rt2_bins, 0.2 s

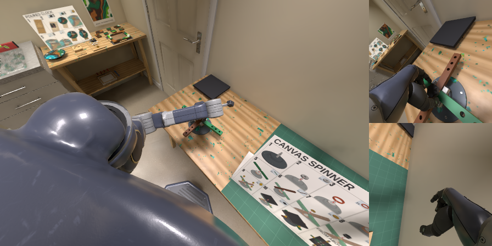R 585 -540 331, 27 -30 -92, 75 66 0, 47, tips 15 5 124, 14 89 125, 6 44 74, -10 40 66, -21 39 59. L 495 193 92, 1 -1 -100, -62 -79 0, 28, tips 15 -17 124, 15 -76 125, 6 -43 74, -10 -40 66, -21 -39 60. Base. Head 34 57. Camera 92 37 676, 44 30 -84, 56 -83 0

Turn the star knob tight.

0 128 128 128 128 128 128 131 128 128 128 128 128 128 128 128 128 128 128 128 128 128 128 127 128 127 128 128 131 182 128 128 128 128 128 128 128 128 128 128 128 128 128 128 128 128 128 128 128 128
